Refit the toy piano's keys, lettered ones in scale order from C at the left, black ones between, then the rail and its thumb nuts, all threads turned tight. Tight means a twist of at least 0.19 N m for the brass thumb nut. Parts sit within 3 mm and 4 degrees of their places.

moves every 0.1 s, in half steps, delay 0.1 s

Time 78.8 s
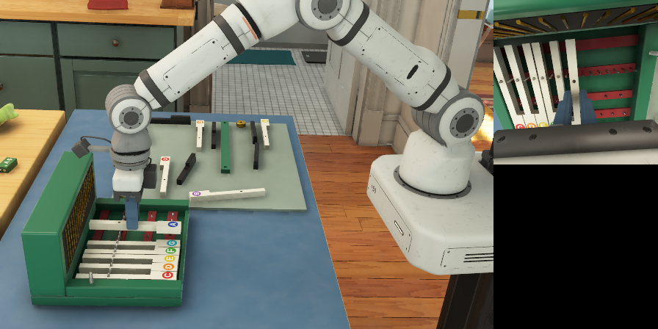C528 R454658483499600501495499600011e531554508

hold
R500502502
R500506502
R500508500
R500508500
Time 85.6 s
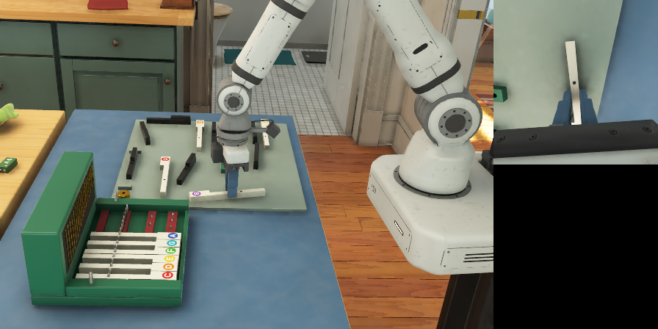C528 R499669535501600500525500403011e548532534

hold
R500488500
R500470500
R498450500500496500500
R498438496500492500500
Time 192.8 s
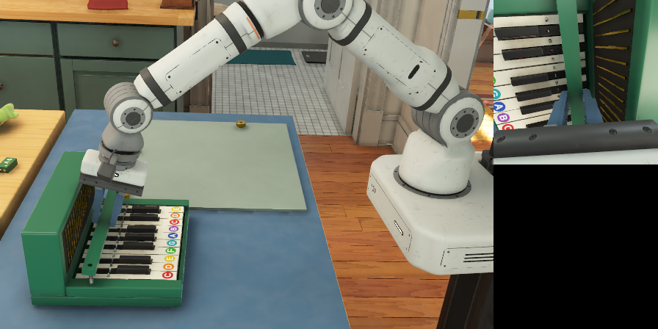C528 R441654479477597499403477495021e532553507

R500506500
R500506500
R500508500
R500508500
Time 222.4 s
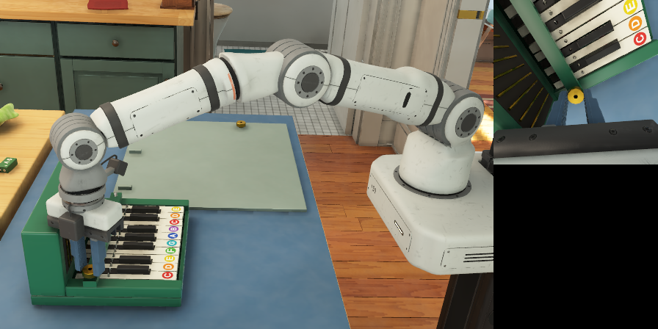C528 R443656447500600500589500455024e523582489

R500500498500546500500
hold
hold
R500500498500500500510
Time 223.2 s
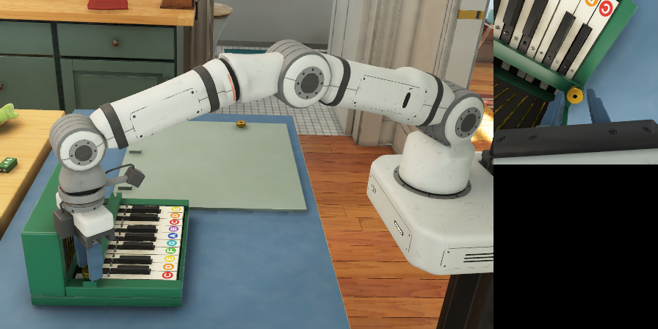C528 R443656446500600500563500422034e523582489

R500498502500452500500
R500500500498410500500
R500500500498388502500
R500498500500384502500
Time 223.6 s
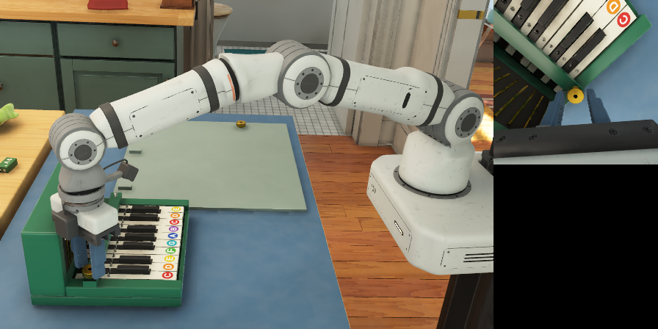C528 R443656446501600500585499447034e523582489

R500498500500384502500
R502500500500384500500
R500500502500384500500
R500498500500384500500
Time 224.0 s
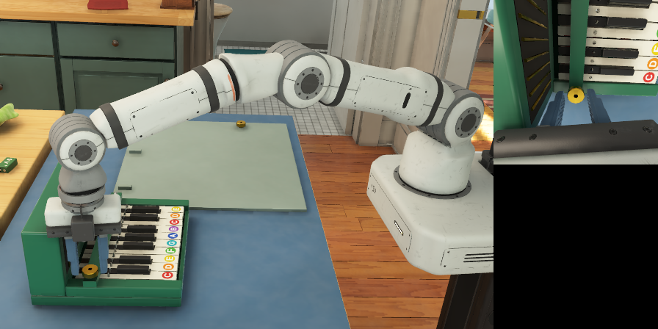C528 R443656446500600500596500528034e523582489

R500500500500384500500
R502500500498384500500
R502500502498386500500
R500498502500386502500
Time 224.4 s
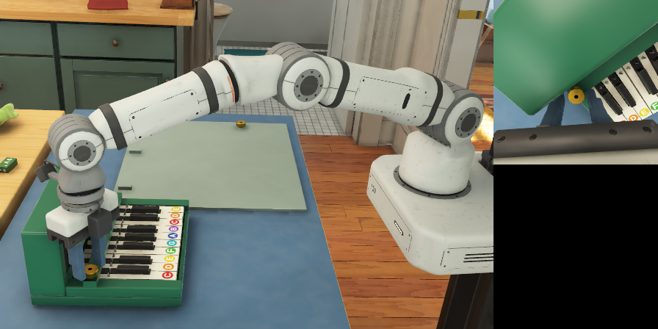C528 R442656446501600500542499591034e523583489

R500498500500384502500
R500498498500384500500
R500500500500384500500
R500500500500384502500
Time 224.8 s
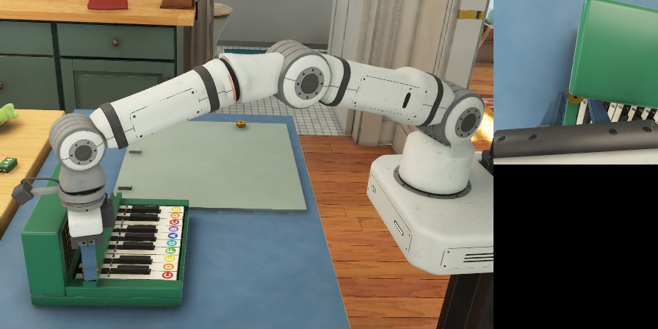C528 R442656447500600501461500592034e523582489

R502500500498384502500
R502498500498384500500
R500500500500384500500
R500500500500384502500
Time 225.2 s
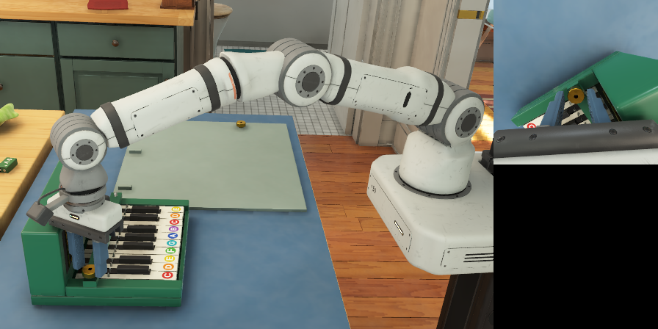C528 R443656447500600500405500531034e523581489

R500500500500384502500
R500498500500384502500
R500500500500386500500
R500500500500386500500
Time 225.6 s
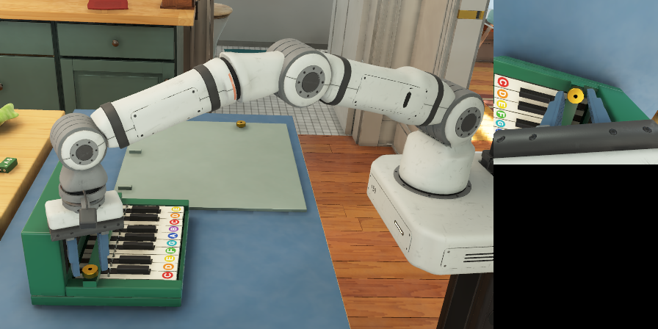C528 R442656447499600500414500449034e523581489

R500500500500384502500
R500498500498392502500
R502498500498430500500
hold
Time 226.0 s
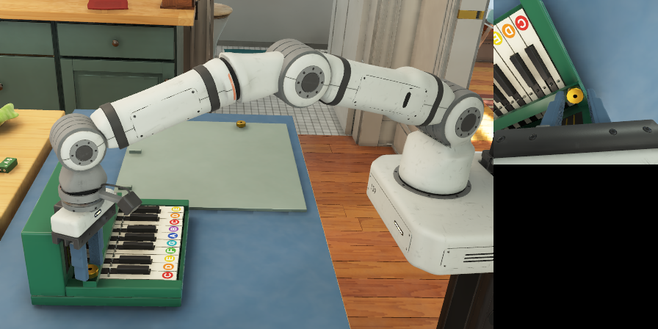C528 R442656446500600500478500402034e523581489

R500500500500496500500
R500500500
R500500500500500500466
hold
hold
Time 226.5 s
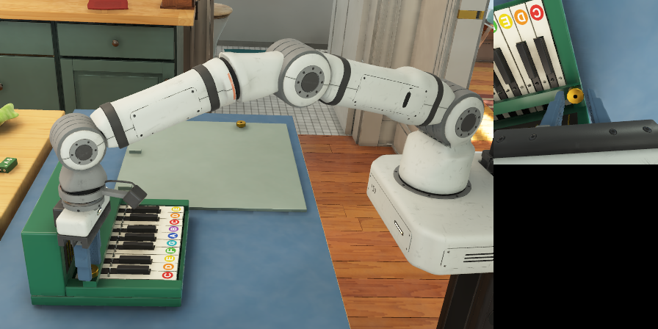C528 R442656446500600499490499400034e523581489

hold
hold
hold
R500498500500508500500
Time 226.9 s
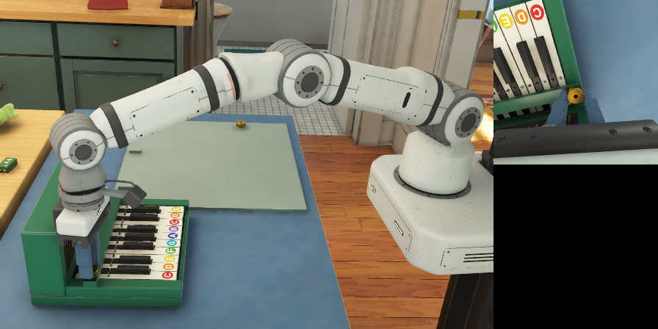C528 R442656447500600499490499400024e523582489

R500498500502548500500
R500498500502590500500
R500498500502612500500
R500498500502616500500
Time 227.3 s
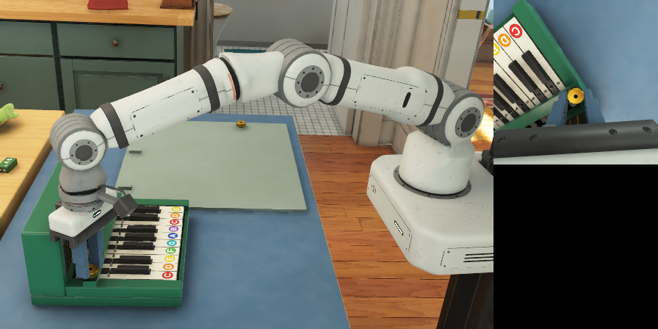C528 R442656447500600500449500414024e523581489

R500498500502616498500
R500498500500616498500
R500498500500616498500
R500500500500616500500
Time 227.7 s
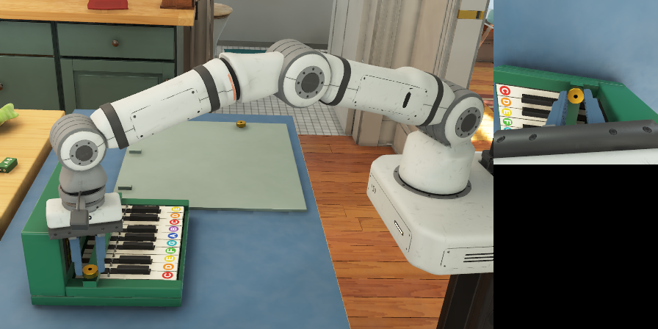C528 R442656447500600500402500481024e523582489

R500498500500616498500
R500498500500616498500
R500498500500616498500
R500500500500616498500
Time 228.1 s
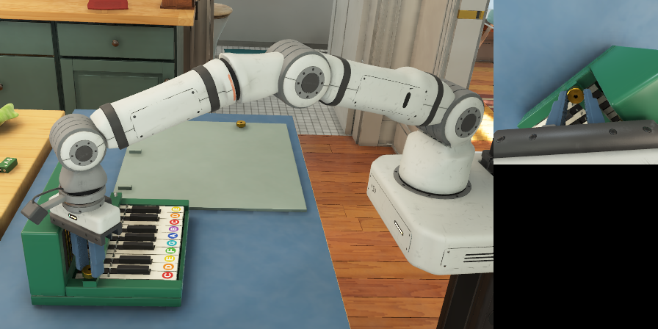C528 R443656447500600500415500552024e523582489

R500500500500616498500
R500500500500616498500
R500500500500616500500
R500498500500616500500
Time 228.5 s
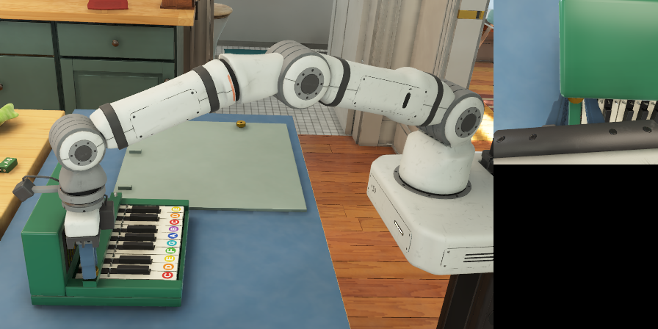C528 R443656447500600500493500600024e523582489

R500498500500616498500
R500500500500616498500
R500500500500616498500
R500500500502616500500
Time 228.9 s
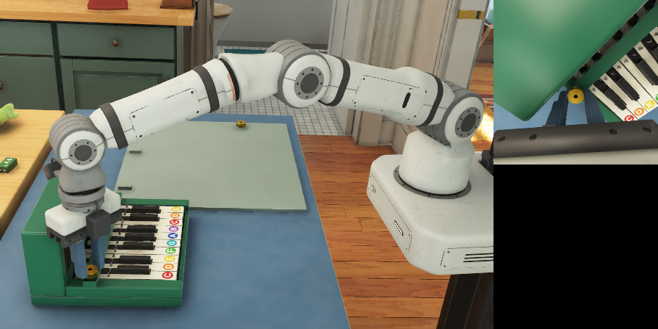C528 R443656447500600499570500571024e523582489

R500500500502616498500
R500498500500616498500
R500498500500616498500
R500498500500616498500
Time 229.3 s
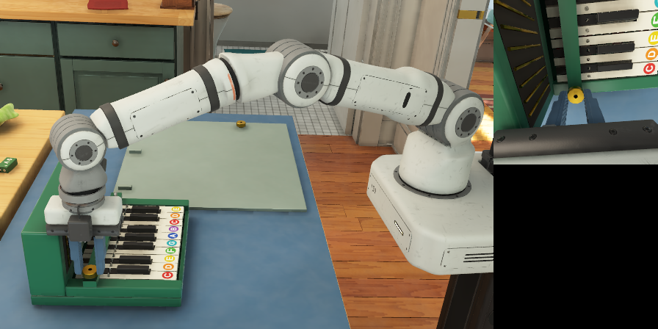C528 R442656447500600499600500495024e523582489

R500498500500616498500
R500500500500608498500
R500498500500568500500
R500498500500526500500
